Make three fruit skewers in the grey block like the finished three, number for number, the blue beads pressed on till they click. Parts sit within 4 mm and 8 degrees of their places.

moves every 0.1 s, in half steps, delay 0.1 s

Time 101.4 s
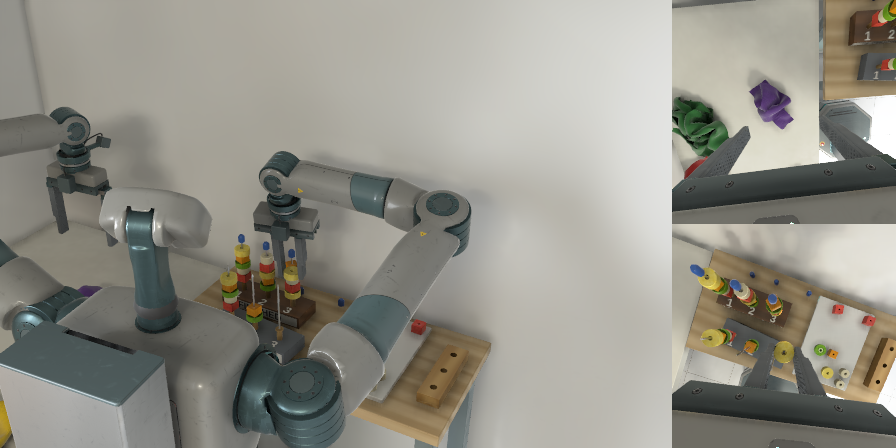C529 R472724600505598517596500473035e542663551 L361717623500600500591500459128e300647564

R399472504500486500500
R427502501
R462522501500494502500
R487524498
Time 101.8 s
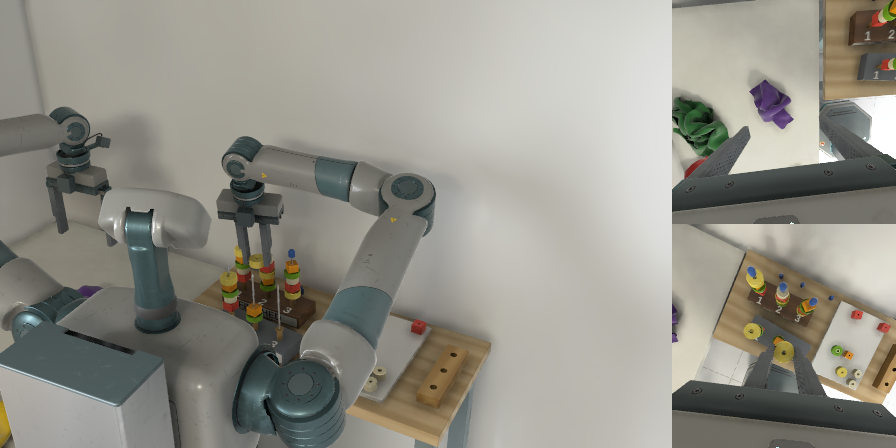C529 R456720601504599516598499480035e531661556 L360717624500600500591500459128e300647564

hold
hold
hold
hold
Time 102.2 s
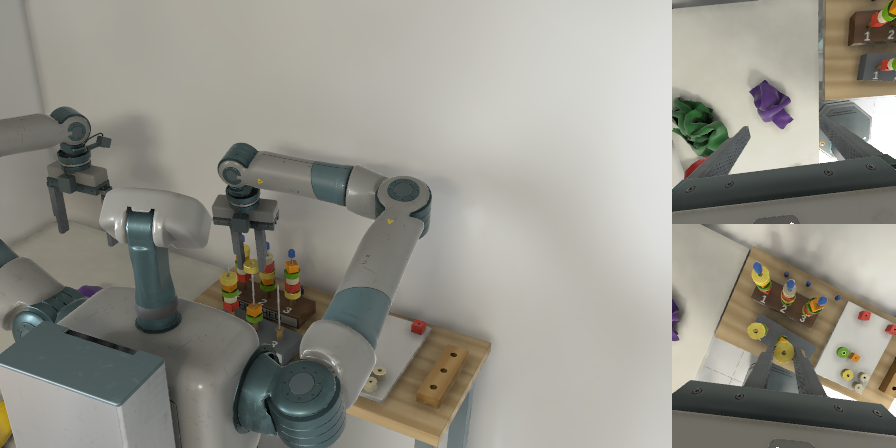C529 R456723601503599517598500481035e531662556 L361717623500600500591500459128e300647564

R502516498
R502536498
R502562498
R500578498
